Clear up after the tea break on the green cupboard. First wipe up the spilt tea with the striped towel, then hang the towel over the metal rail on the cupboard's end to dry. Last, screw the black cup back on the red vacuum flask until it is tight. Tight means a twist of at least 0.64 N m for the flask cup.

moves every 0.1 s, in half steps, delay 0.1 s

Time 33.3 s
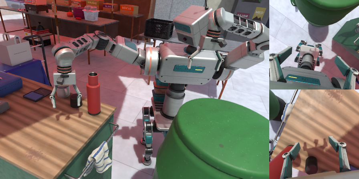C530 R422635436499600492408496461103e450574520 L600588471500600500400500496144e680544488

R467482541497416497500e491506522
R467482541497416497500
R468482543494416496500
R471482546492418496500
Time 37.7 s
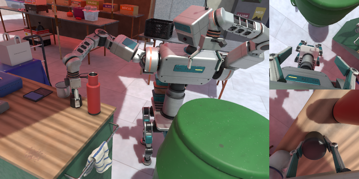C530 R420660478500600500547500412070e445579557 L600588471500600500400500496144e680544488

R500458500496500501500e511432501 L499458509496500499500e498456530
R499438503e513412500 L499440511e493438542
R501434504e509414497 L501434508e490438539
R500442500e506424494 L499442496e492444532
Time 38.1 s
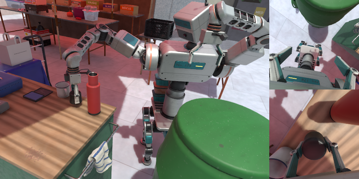C530 R420652478499600499547499412070e447569557 L600579474500600497400500497144e679537492

R501452496e503432490 L501452489503500501500e491450524
R499462498502500499500e501442489 L501464491503500501500e495456516
R501480502e499458485 L502482493503500501500e498472505
R500496500502500499500e501476489 L500500494
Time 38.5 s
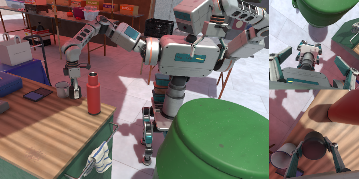C530 R420644478500600499548500412070e448557555 L600571472500600499400500497144e678528497

L499506492502500499500
hold
L501496502
hold
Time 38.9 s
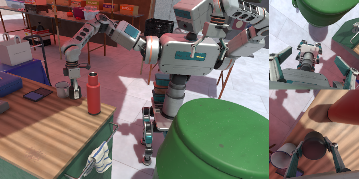C530 R420644478500600500548500412070e448554553 L600572471500600500400500496144e678527497

R500498500 L498500501500500500468
R501484497 L487508498500494506500
R501462497 L470518500501484515500
R502438493 L445534500505470526500
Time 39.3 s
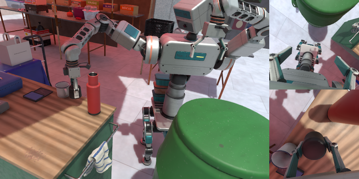C530 R420643478500600500548500412070e448554554 L599572471498600500400498495140e678527497

R502424489499500503500 L421548498507458538500
R502416480499502503500 L403562493511448545500
R503414478499502503500 L391568495516444552500
R505412477499502503500 L387572497521442554500
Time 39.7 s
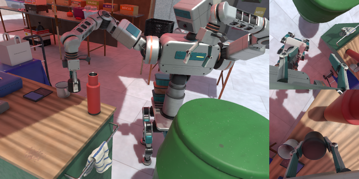C530 R421630476499600500547500412070e451548553 L585581471477597501407478469112e680537488

R506414479499502503500 L385572497524444557500
R503412478496502501500 L384574495528446558500
R503414478496504501500 L385574497533448559500
R507414477 L387574497537452557500
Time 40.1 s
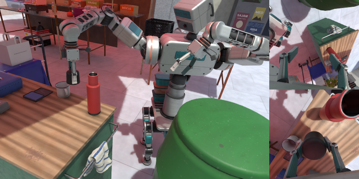C530 R421614472497600498546500411070e455542551 L565594470447584501434459437112e681556477

R511416475499502503500 L387574497539456558500
R521422469501502502500 L389574496542460560500
R532428464500504500500 L389576498544462559500
R549444458501504497500 L389576498548468560500
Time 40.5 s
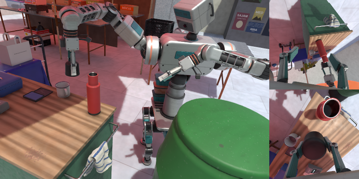C530 R424600467496600498544500410070e460536547 L545607469421561501469461413112e680581469

R559458456e514490466 L389576498550472559500
R558476461502502495500e507500470 L393574496549476557500
R550486468502502495500e504502475 L399568496548480553500
R533494480 L419556498538486544500
